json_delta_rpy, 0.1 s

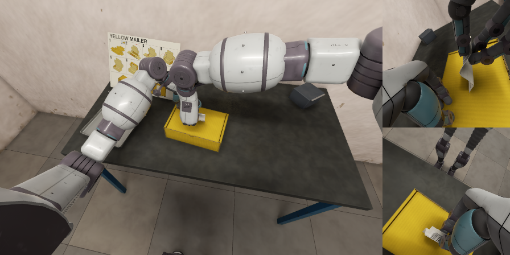R 593 91 955, 61 -5 -79, -79 6 -61, 0, tips 22 46 153, 29 63 155, 6 63 154. L 684 158 883, 0 1 -100, -39 92 1, 13, tips 22 -41 153, 30 -74 155, 6 -75 155. Base. Head 11 54. Camera 126 14 1517, 57 12 -81, 20 -98 0

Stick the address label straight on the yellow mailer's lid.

{"right": {"position": {"x": 3.4, "y": 0.0, "z": -3.2}, "rotation": {"roll": -0.4, "pitch": -3.7, "yaw": -0.6}}}
